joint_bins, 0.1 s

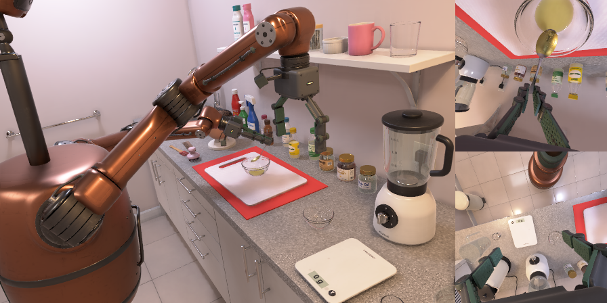R joints 125 6 92 79 67 115 113, 593 -383 380, 0 0 -100, 0 100 0, 138. L joints 64 57 -52 99 57 -38 27, 822 146 167, 72 -51 -47, 57 82 -1, 12. Torso joints 372. Camera 133 -1001 702, 37 84 -39, 88 -45 -14

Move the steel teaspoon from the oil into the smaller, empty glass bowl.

128 128 128 128 128 128 128 255 128 128 128 128 128 128 128 0 128
